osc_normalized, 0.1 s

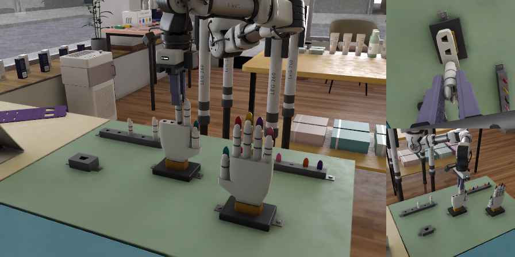R 773 106 199, -1 0 -100, -100 -6 1, 15. Base. Camera 1477 521 459, -82 -44 -38, -47 88 -1

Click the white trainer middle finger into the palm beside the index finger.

[-0.001, 0.001, -0.011, 0.000, 0.000, 0.000, 1.00, 0.000, 0.000, 0.000]
